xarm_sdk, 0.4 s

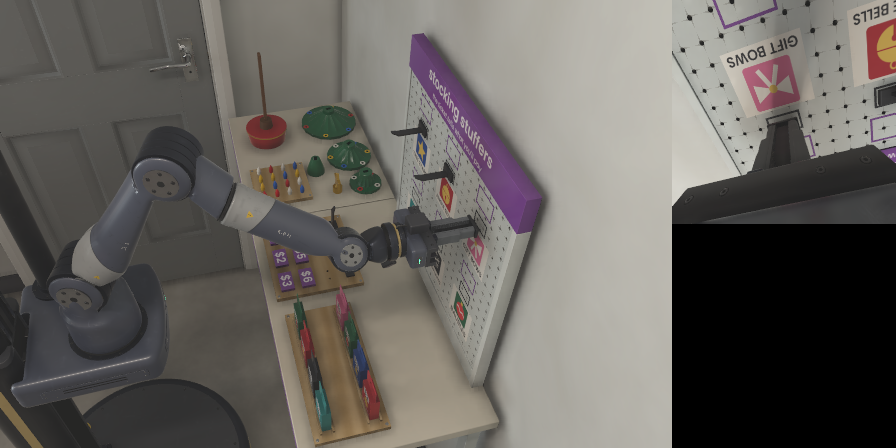R 765 -169 378, 100 -2 0, 2 100 0, 15. Base. Camera 335 -869 1177, 18 68 -71, 97 -26 0
arm.set_servo_cartesian([764.6, -169.2, 377.8, -71.1, 89.9, -72.4])
arm.set_gripper_position(118)
base.move(0.0, 0.0, 0.0)

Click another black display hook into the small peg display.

arm.set_servo_cartesian([780.1, -168.6, 378.0, -176.6, 89.9, -177.9])
arm.set_gripper_position(2)
base.move(0.2, 0.0, 0.0)
